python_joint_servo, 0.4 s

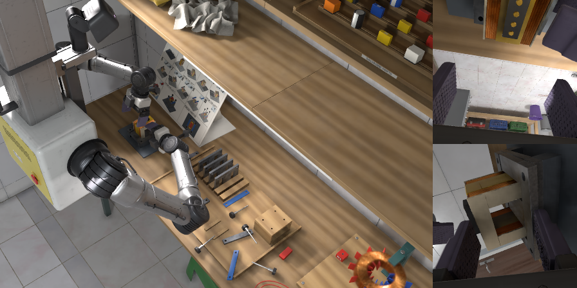R joints 35 21 -68 93 93 -30 33, 436 98 73, 6 95 -31, -2 -31 -95, 58. L joints 62 39 -77 113 87 -101 69, 395 153 153, -35 1 -94, -6 -100 1, 94. Torso joints 387. Base. Camera -344 -1048 1544, 47 47 -74, 73 -68 3
right.servo_j([0.608, 0.372, -1.184, 1.626, 1.622, -0.517, 0.573])
right.gripper.move(0.058)
left.servo_j([1.086, 0.683, -1.341, 1.965, 1.526, -1.758, 1.213])
left.gripper.move(0.094)
torso.move(0.387)
base.move(0.000, 0.000, 0.000)

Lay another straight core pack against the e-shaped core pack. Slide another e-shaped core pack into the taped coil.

right.servo_j([0.612, 0.358, -1.190, 1.616, 1.614, -0.511, 0.579])
left.servo_j([1.085, 0.684, -1.342, 1.965, 1.525, -1.757, 1.212])
